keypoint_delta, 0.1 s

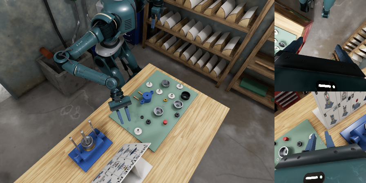R -43 809 426, 32 67 -67, -90 -1 -44, 30. L 148 664 1135, 0 100 0, 41 0 91, 110. Base. Camera 937, 2 79 61, 100 -2 0

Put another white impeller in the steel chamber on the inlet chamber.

R561517498481498484475499498 L500500500
